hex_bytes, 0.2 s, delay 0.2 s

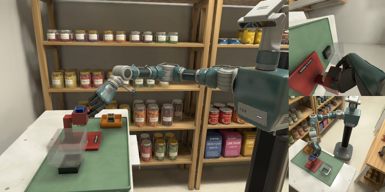R -214 320 786, -71 70 -8, 12 1 -99, 29, tips 15 17 125, 15 77 126, 6 44 70, -10 40 62, -21 39 56. Base. Camera 470, 1 30 95, 100 -2 0

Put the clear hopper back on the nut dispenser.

7F680371480080080093B7FF7B280080084D8008008008008008008188007FE80D800800800
